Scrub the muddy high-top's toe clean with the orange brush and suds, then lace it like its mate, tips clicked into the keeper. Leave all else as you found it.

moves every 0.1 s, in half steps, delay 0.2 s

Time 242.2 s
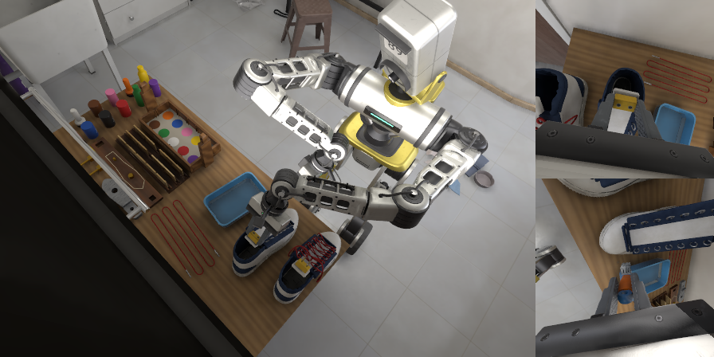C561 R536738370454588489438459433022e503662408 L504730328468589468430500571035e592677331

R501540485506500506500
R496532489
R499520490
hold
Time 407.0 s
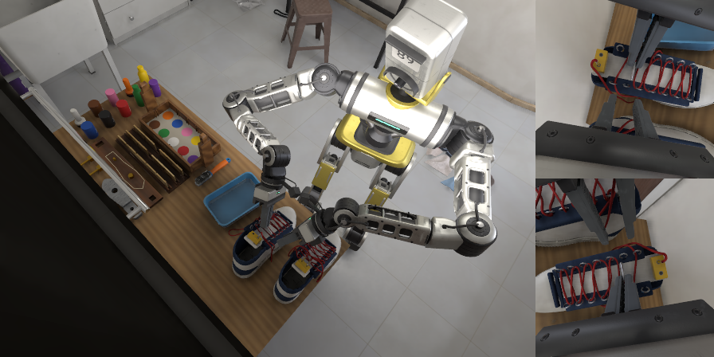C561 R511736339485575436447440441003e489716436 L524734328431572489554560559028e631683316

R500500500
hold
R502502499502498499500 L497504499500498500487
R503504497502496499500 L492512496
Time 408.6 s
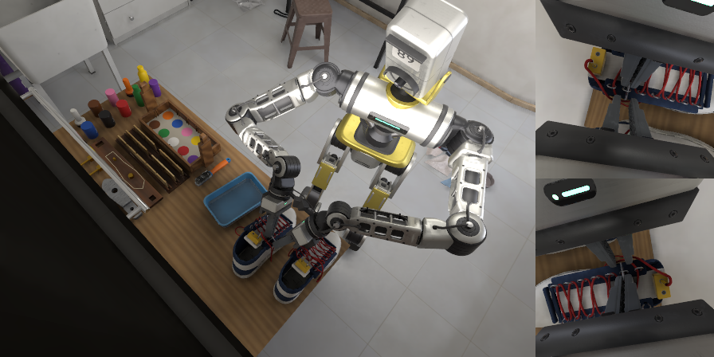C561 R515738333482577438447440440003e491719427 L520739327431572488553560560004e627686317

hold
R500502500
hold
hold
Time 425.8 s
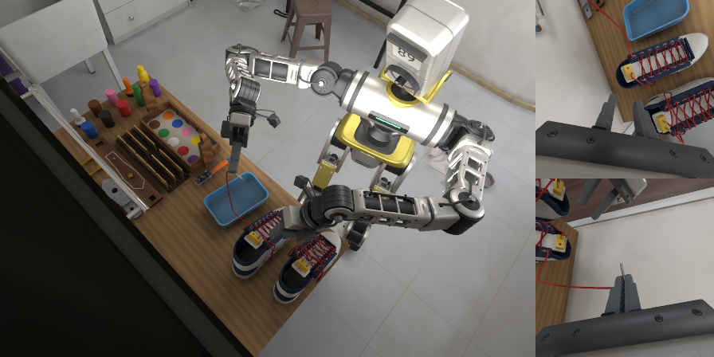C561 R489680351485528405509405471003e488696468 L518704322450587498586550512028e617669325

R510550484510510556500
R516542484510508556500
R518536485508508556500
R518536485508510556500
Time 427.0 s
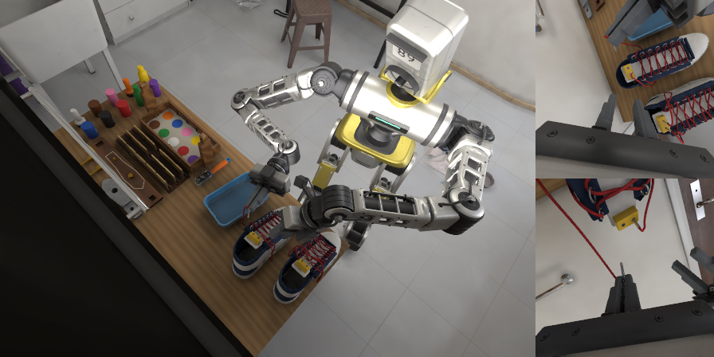C561 R500710341446498416583481448003e495727448 L518704322450587498586550512028e616669325

R527532472503504528500
R503532478
R494520487501500502500
hold
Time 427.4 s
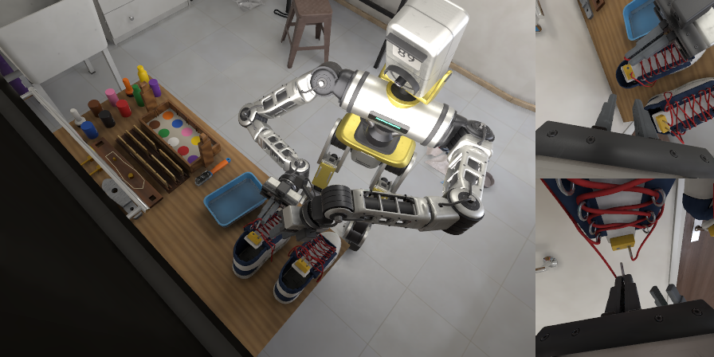C561 R508718334445485418582508443003e502736441 L518704322450587498586550512028e616669325

hold
hold
hold
hold
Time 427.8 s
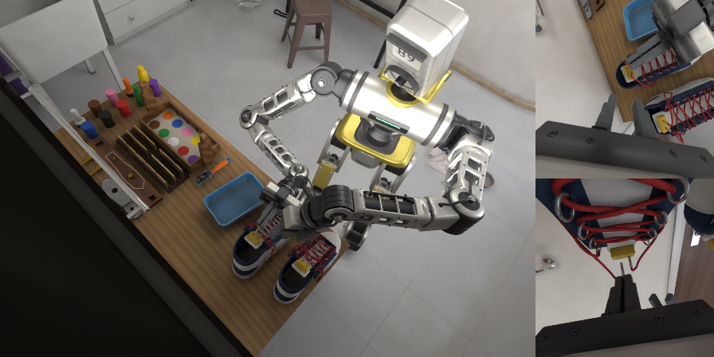C561 R507720333445485418582508443003e502736441 L518704322450587498586550512028e616669325

hold
hold
hold
hold
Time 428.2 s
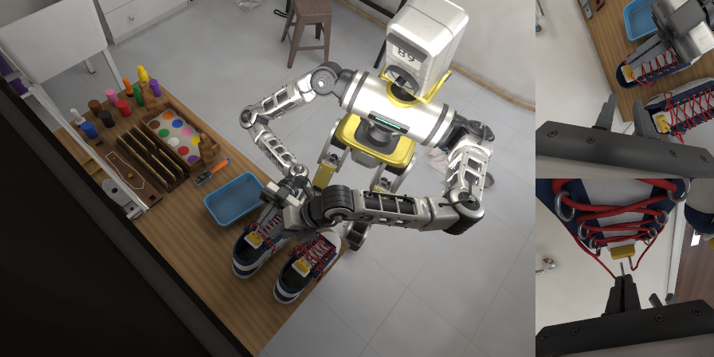C561 R507720334445485418582508443003e502736441 L518704322450587498586550512028e616669325

hold
hold
hold
R498504501
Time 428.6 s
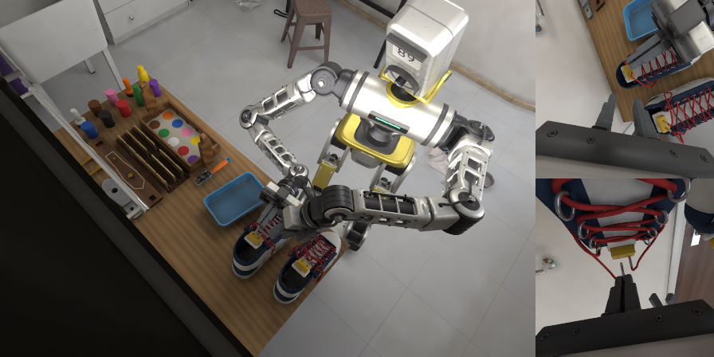C561 R507720334445485418582508443003e502736441 L518704322450587498586550512028e616669325

R496506501
R496508499
R495506497
R497506497
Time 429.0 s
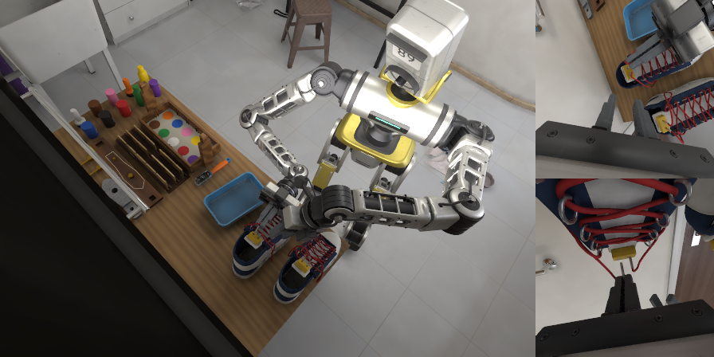C561 R506720334445485418582508443003e502736441 L518704322450587498586550512028e616669325

R497506497
hold
R499504498502500499500
hold
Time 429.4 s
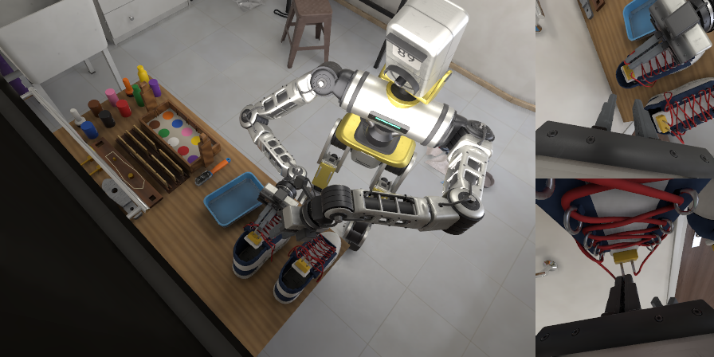C561 R506722333445485418582508443003e502736441 L518704322450587498586550512028e616669325

hold
R497506497
R496510495
R494512494
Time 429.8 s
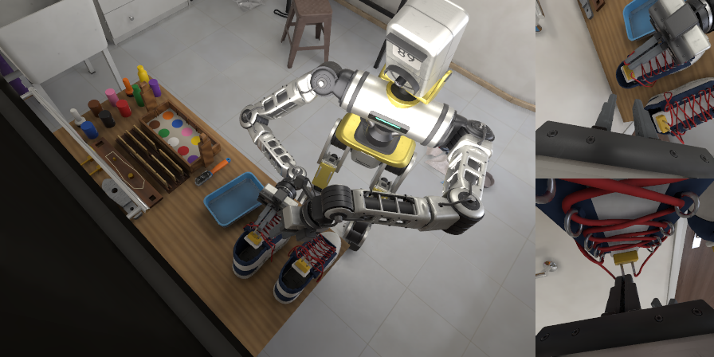C561 R506722333445485418582509443003e502736441 L518704322450587498586550512028e616669325

R493514492
hold
R497508497
hold
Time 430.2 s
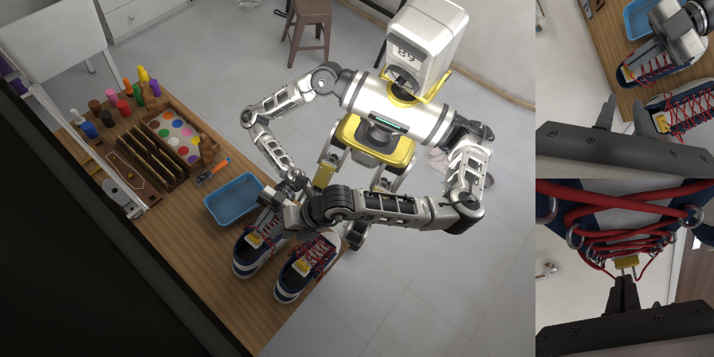C561 R505724332445485418582509443003e502737441 L518704322450587498586550512028e617669325

hold
R499504498
R502500499
R503498501
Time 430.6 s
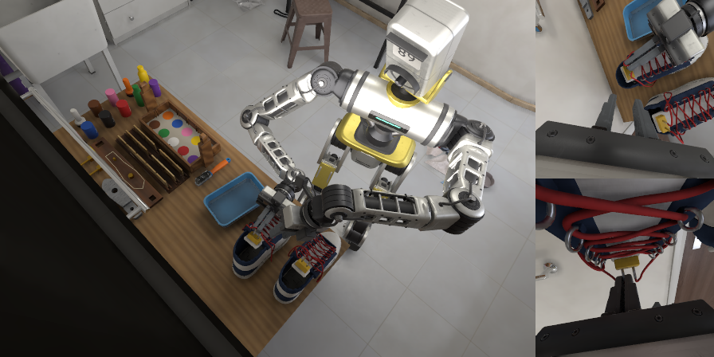C561 R505724332445485418582509443003e502737441 L518704322450587498586550512028e616669325

R503494503
hold
hold
R503496501
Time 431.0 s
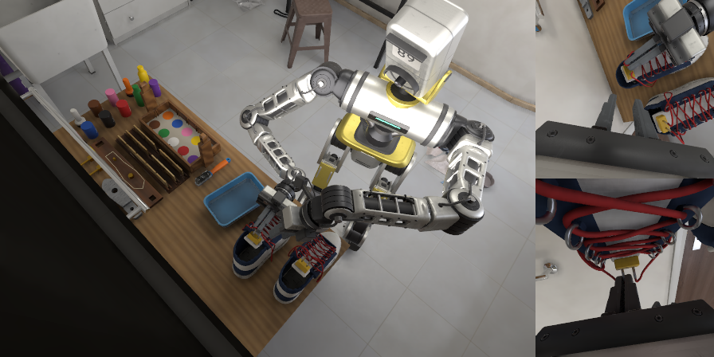C561 R505723332445486418582509443003e502737441 L518704321450587498586550512028e616669325

hold
hold
hold
hold
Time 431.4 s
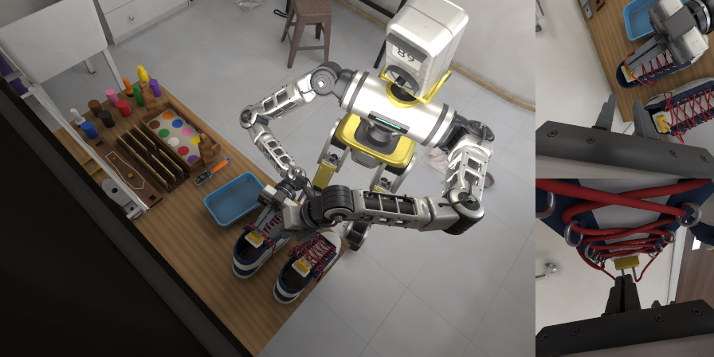C561 R505723332445486418582509443003e502737441 L518704322450587498586550512028e617669325

hold
R497500499
R497502497498500501510
hold
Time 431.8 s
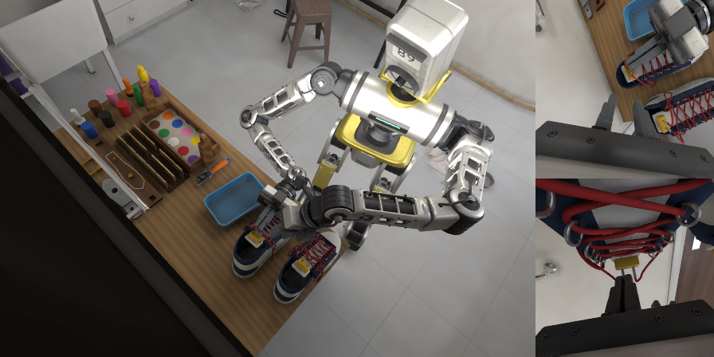C561 R505723332445486418582509443003e502737441 L518704322450587498586550512028e616669325

hold
hold
R503504503
R513502519
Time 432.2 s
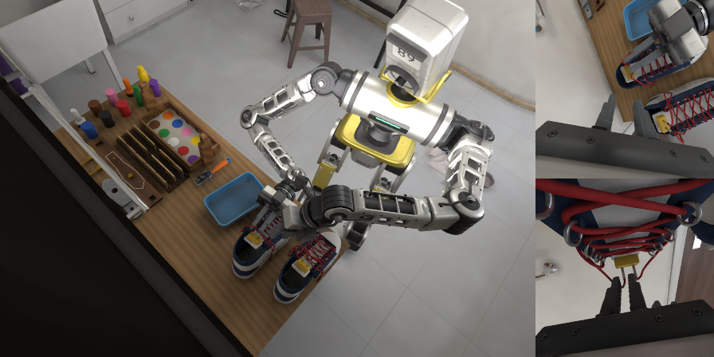C561 R505723332445485418582508443013e502737441 L518704322450587498586550512028e616669325

R518494536500500500527
R502462546
R479428545
R468410544
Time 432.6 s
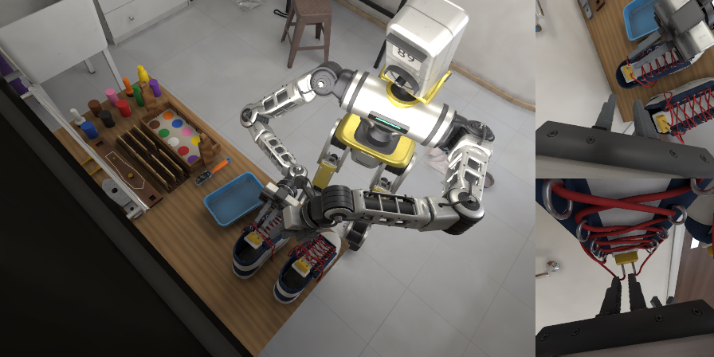C561 R507723336445485418582508443018e502737444 L518704322450587498586550512028e616669325

R471412541
R483444525
hold
R498498501
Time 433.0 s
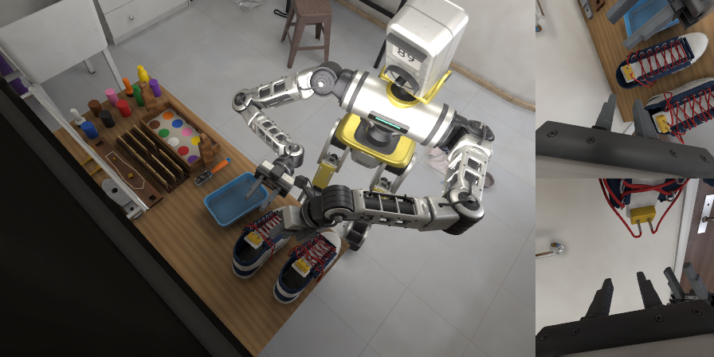C561 R502706346445485418582508443040e495726451 L518704322450587498586550512028e616669325

R500500500500500500500
hold
hold
hold
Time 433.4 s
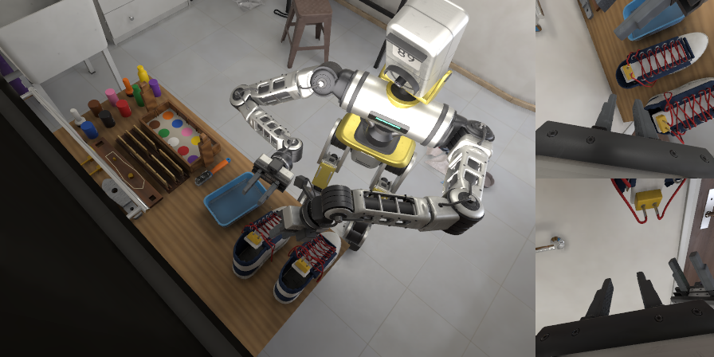C561 R501703347445486418582508443040e494724452 L518704322450587498586550512028e617669325

hold
hold
hold
hold
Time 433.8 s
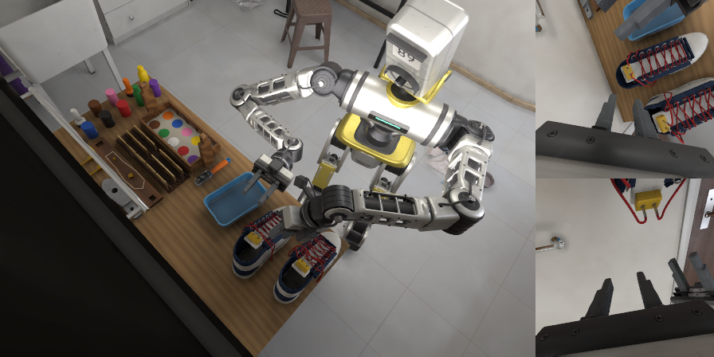C561 R501703347445486418582508443040e494724452 L518704322450587498586550512028e616669325

hold
hold
hold
hold
